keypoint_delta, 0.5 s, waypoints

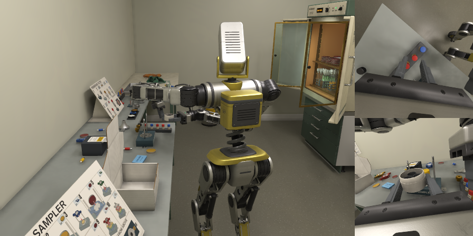R -57 549 1732, -94 0 -35, -35 0 94, 57. L -107 586 1882, 23 97 11, 42 0 -91, 34. Base. Camera 687, 0 30 95, 100 1 0

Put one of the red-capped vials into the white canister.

R500500500497500510503500491 L501549494499501500500501500 B500500500
